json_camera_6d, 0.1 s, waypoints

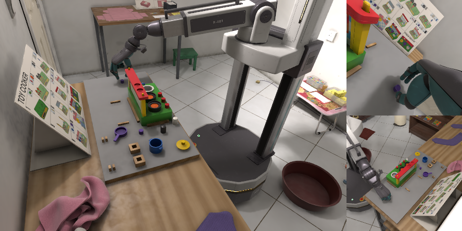R -256 -200 1180, -4 79 62, -91 23 -35, 31, tips 15 24 122, 24 70 123, 6 70 123, -9 31 78, -18 32 71. Base. Camera 1473, 4 -79 -61
{"arm": {"position": [-0.256, -0.200, 1.180], "rotation": [0.415, 0.574, -0.706, -0.909, 0.226, -0.350], "gripper": 0.031, "thumb": [0.015, 0.024, 0.122], "index": [0.024, 0.070, 0.123], "middle": [0.006, 0.070, 0.123], "ring": [-0.009, 0.031, 0.078], "little": [-0.018, 0.032, 0.071]}, "base": [0.000, 0.000, 0.000]}

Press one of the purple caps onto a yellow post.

{"arm": {"position": [-0.257, -0.187, 1.190], "rotation": [0.414, 0.574, -0.706, -0.909, 0.225, -0.351], "gripper": 0.023, "thumb": [0.015, 0.029, 0.122], "index": [0.024, 0.065, 0.123], "middle": [0.006, 0.065, 0.123], "ring": [-0.009, 0.031, 0.077], "little": [-0.018, 0.032, 0.071]}, "base": [0.001, 0.000, 0.000]}
